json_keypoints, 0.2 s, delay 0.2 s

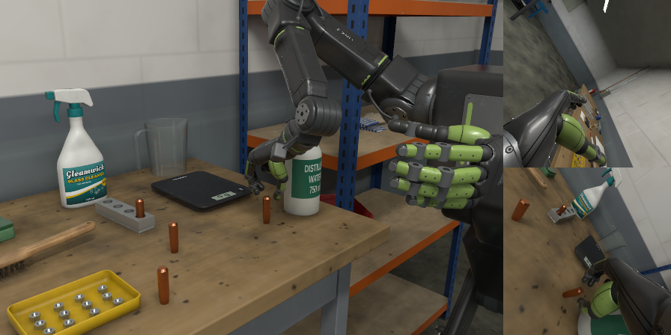R 289 -381 75, -24 -17 -96, 20 -97 12, 29, tips 15 25 124, 24 69 125, 6 69 125, -10 40 66, -21 39 59. L 476 4 288, 55 -82 15, -83 -55 5, 96, tips 15 12 123, 21 -106 124, 4 -106 125, -13 -107 122, -28 -104 102. Camera 941 250 414, -66 -69 -30, -72 69 0
{"right": {"points": [317.6, -361.4, 189.8, 284.4, -357.3, 72.0, 294.2, -405.3, 77.9], "thumb": [15.1, 25.1, 124.0], "index": [23.6, 69.4, 125.0], "middle": [6.0, 69.3, 125.0], "ring": [-9.9, 40.0, 65.9], "little": [-21.3, 39.4, 59.1]}, "left": {"points": [408.9, 102.2, 269.4, 427.4, -28.1, 290.6, 523.7, 36.3, 284.8], "thumb": [15.0, 12.0, 123.1], "index": [21.1, -105.6, 124.2], "middle": [4.0, -106.2, 125.3], "ring": [-12.6, -106.9, 121.5], "little": [-28.2, -104.4, 102.2]}}

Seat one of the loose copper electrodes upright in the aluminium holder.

{"right": {"points": [316.6, -362.4, 167.5, 283.9, -359.2, 49.7, 293.2, -405.2, 55.4], "thumb": [15.2, 25.8, 123.8], "index": [23.6, 68.2, 125.2], "middle": [6.0, 69.2, 125.0], "ring": [-9.3, 40.5, 66.3], "little": [-21.3, 39.4, 60.0]}, "left": {"points": [408.9, 101.7, 269.6, 427.3, -28.5, 290.9, 523.7, 35.8, 285.2]}}
